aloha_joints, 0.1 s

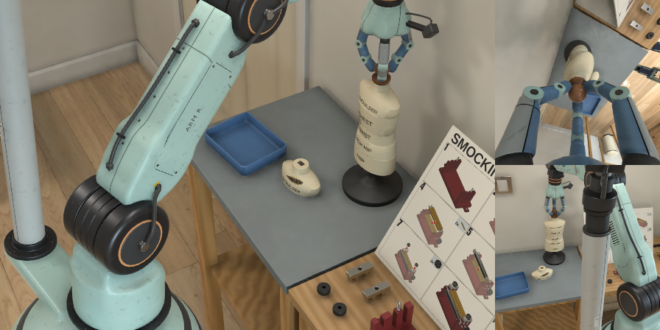R joints -5 32 64 -1 76 -158, 589 51 306, 1 0 -100, -96 29 -1, 23, tips 0 -19 146, 17 10 146, -17 10 146. Torso joints 276. Base. Camera -376 -808 1206, 44 60 -67, 78 -62 -4
[-0.088, 0.563, 1.110, -0.014, 1.325, -2.758, 0.16, 0.000, -0.019, 0.146, 0.017, 0.010, 0.146, -0.017, 0.010, 0.146, 0.276, 0.000, 0.000, 0.000]

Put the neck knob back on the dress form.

[-0.090, 0.560, 1.116, -0.017, 1.323, -2.293, 0.06, 0.000, -0.009, 0.142, 0.003, 0.002, 0.139, -0.004, 0.003, 0.140, 0.276, 0.000, 0.000, 0.000]
